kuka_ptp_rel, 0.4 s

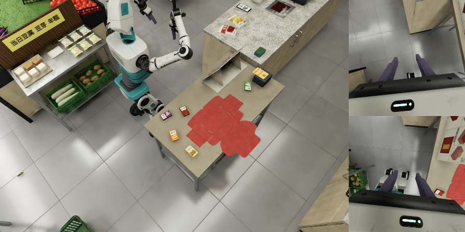R joints 122 41 -88 100 -60 105 -116, 401 -169 355, 0 5 -100, 0 -100 -5, 64. L joints 129 48 -91 117 109 -93 71, 409 168 355, 34 -5 -94, -2 -100 5, 64. Torso joints 359. Base. Camera -459 -1286 1664, 26 41 -88, 76 -65 -8

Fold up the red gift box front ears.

R: PTP_REL {A1 0.05, A2 -0.07, A3 0.01, A4 0.03, A5 0.03, A6 0.00, A7 0.10}
L: PTP_REL {A1 0.02, A2 0.13, A3 0.02, A4 0.09, A5 0.02, A6 -0.01, A7 -0.02}
SET_base({forward 48.3, left -2.2, turn_left -4.58})
